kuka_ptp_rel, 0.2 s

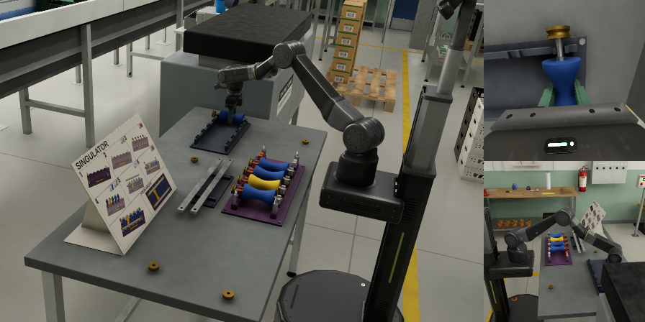R joints 25 67 43 0 70 -25, 666 -358 30, 0 0 -100, 0 -100 0, 35. Torso joints 484. Base. Camera 81 1790 916, 21 -87 -44, -96 -28 9

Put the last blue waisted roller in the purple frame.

PTP_REL {A1 0.06, A2 -1.67, A3 -0.53, A4 0.01, A5 2.19, A6 -0.06}
GRIP(0.5)
